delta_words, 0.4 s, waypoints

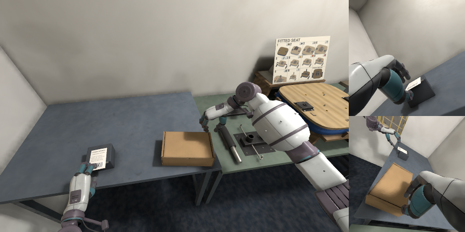R 191 587 512, 0 100 0, -99 0 11, 25, tips 22 35 153, 29 81 155, 6 81 155. L -357 641 298, -18 64 75, 16 77 -62, 35, tips 21 -30 153, 34 -86 155, 9 -85 155. Base. Head 5 44. Camera 742, 0 69 72, 100 0 0

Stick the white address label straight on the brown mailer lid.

R right 0 open 1t500500500i500500500m500500500 L left 7 down 18 away 30 tipaway 0t500501500i500500500m500500500 B500500500
